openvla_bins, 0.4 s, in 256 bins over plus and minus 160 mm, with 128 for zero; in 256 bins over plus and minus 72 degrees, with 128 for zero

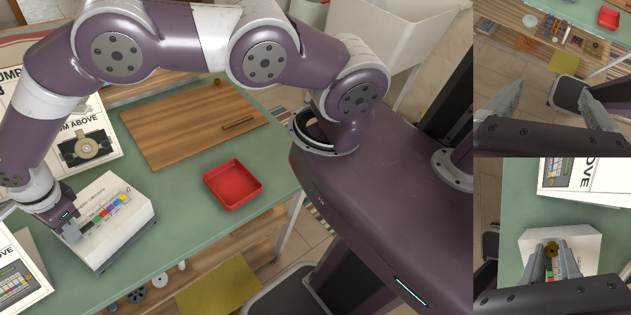R -349 153 619, -6 66 75, -86 -41 30, 25. L 172 369 300, -47 14 87, 69 -56 46, 94. Base. Camera 1489, 5 -66 -75

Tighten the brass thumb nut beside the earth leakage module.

128 128 129 127 128 128 105 128 128 128 128 128 128 255 128 128 128
